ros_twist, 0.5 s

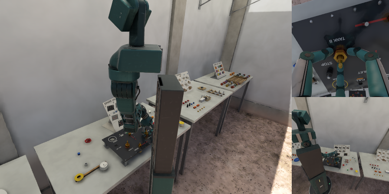R -38 -410 84, 0 1 -100, 100 4 0, 40, tips 0 -29 152, 24 14 153, -24 14 152. Base. Camera -4 644 899, -2 -91 -42, -100 0 4

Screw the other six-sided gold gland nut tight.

twist: {linear: {x: 0.000, y: 0.000, z: 0.001}, angular: {x: -0.01, y: 0.00, z: 1.67}}
gripper: {position: 0.034}
thumb: {thumb_x: 0.000, thumb_y: 0.011, thumb_z: 0.000}
index: {index_x: -0.010, index_y: -0.006, index_z: 0.000}
middle: {middle_x: 0.006, middle_y: -0.005, middle_z: 0.000}
cmd_vel: {linear: {x: 0.000, y: 0.000}, angular: {z: 0.000}}
